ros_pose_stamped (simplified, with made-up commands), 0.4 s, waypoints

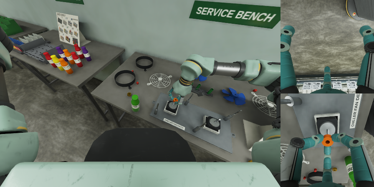R 422 -214 120, 0 0 -100, -47 88 0, 20, tips 0 -18 146, 16 9 146, -15 10 146. L 164 588 340, 0 0 -100, 0 -100 0, 142, tips 0 82 147, 71 -41 147, -71 -41 147. Base. Head 0 52. Camera 101 1 587, 62 0 -79, 0 -100 0
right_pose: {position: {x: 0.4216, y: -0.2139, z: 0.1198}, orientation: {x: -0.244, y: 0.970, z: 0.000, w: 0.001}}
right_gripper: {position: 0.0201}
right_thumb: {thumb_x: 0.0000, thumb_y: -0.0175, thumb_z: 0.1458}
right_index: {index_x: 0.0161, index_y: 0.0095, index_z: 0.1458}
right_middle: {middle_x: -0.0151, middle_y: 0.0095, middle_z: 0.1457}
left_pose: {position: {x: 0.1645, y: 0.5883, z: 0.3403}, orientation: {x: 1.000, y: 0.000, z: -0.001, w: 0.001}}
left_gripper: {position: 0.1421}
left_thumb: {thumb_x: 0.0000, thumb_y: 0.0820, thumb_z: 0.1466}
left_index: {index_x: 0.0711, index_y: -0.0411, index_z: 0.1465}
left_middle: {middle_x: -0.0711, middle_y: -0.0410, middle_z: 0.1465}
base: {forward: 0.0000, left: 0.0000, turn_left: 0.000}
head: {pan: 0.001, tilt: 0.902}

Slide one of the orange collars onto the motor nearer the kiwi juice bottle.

right_pose: {position: {x: 0.4218, y: -0.2144, z: 0.1138}, orientation: {x: -0.244, y: 0.970, z: 0.000, w: 0.001}}
right_gripper: {position: 0.0055}
right_thumb: {thumb_x: 0.0000, thumb_y: -0.0087, thumb_z: 0.1422}
right_index: {index_x: 0.0031, index_y: 0.0014, index_z: 0.1388}
right_middle: {middle_x: -0.0034, middle_y: 0.0039, middle_z: 0.1397}
left_pose: {position: {x: 0.1643, y: 0.5882, z: 0.3404}, orientation: {x: 1.000, y: 0.000, z: 0.000, w: 0.000}}
base: {forward: 0.0000, left: 0.0001, turn_left: 0.000}
